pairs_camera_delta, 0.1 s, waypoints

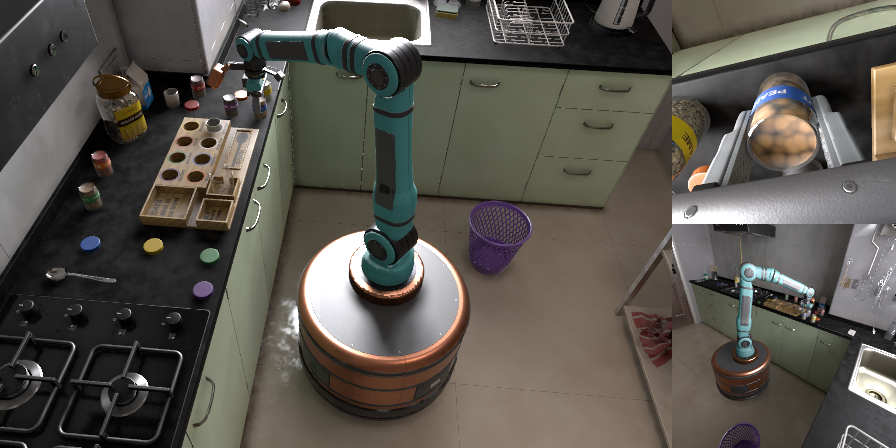R -262 -404 1857, -1 68 73, -8 73 -68, 46. Base. Camera 1953, 2 -68 -73

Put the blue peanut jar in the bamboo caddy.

position x=+0 y=-13 z=-16 rotation rx=+0.1 ry=+0.2 rz=+0.3 grip=-2 | base forward=+0 left=+0 turn_left=-0.1
